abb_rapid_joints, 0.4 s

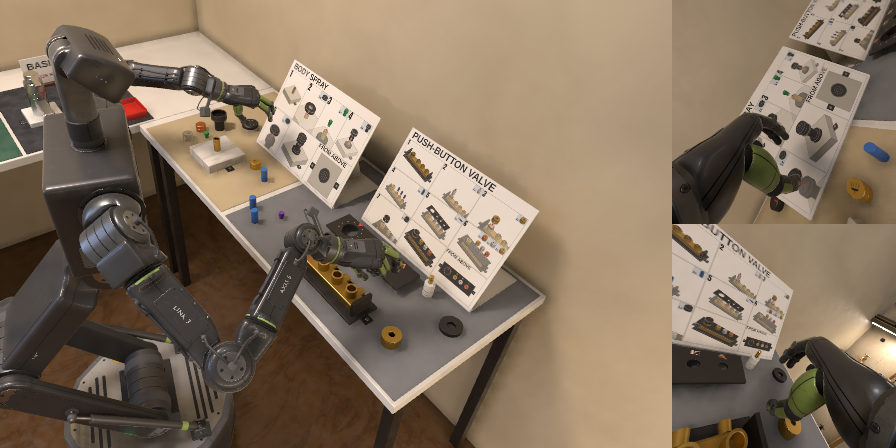R joints 38 48 -34 115 11 -75 58, 579 -287 131, 46 -7 -88, 85 -25 46, 58, tips 15 10 124, 24 83 125, 6 84 125, -10 40 67, -22 39 60. L joints -26 83 27 129 46 -45 29, 468 364 167, 44 15 -88, -87 32 -38, 56, tips 15 -11 124, 24 -82 125, 6 -83 125, -10 -40 66, -22 -39 60. Torso joints 379. Base. Camera 111 -1033 1037, 32 68 -66, 93 -36 8
T_ROB_R: MoveAbsJ [38.3,47.5,-34.5,114.9,10.8,-74.5,58.2], vmax, fine, tool0;
T_ROB_R: g_MoveTo 58.2;
T_ROB_R: Set_thumb [15.0,10.4,124.4];
T_ROB_R: Set_index [23.5,83.3,125.4];
T_ROB_R: Set_middle [6.0,83.8,125.4];
T_ROB_R: Set_ring [-10.1,40.2,66.6];
T_ROB_R: Set_little [-21.5,38.8,59.9];
T_ROB_L: MoveAbsJ [-25.9,83.4,27.4,129.0,45.6,-44.8,29.2], vmax, fine, tool0;
T_ROB_L: g_MoveTo 56.0;
T_ROB_L: Set_thumb [14.9,-11.2,124.4];
T_ROB_L: Set_index [23.6,-81.8,125.4];
T_ROB_L: Set_middle [6.0,-82.5,125.4];
T_ROB_L: Set_ring [-10.1,-40.2,66.4];
T_ROB_L: Set_little [-21.5,-39.0,59.6];
Set_torso [379.2];
Set_base [0.0,0.0,0.0];

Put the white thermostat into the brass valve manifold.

T_ROB_R: MoveAbsJ [38.1,47.9,-34.3,115.8,10.8,-74.9,58.5], vmax, fine, tool0;
T_ROB_R: Set_thumb [15.1,10.2,124.4];
T_ROB_R: Set_index [23.5,83.5,125.4];
T_ROB_R: Set_middle [6.0,83.5,125.4];
T_ROB_R: Set_ring [-10.2,40.6,65.9];
T_ROB_R: Set_little [-20.7,38.8,59.4];
T_ROB_L: MoveAbsJ [-26.0,82.2,28.3,129.6,45.9,-45.6,28.1], vmax, fine, tool0;
T_ROB_L: g_MoveTo 56.2;
T_ROB_L: Set_thumb [15.1,-11.0,124.4];
T_ROB_L: Set_index [23.6,-82.0,125.4];
T_ROB_L: Set_middle [6.8,-82.6,125.4];
T_ROB_L: Set_ring [-10.1,-40.3,66.7];
T_ROB_L: Set_little [-20.7,-38.8,59.4];
Set_base [68.6,-1.0,0.0];
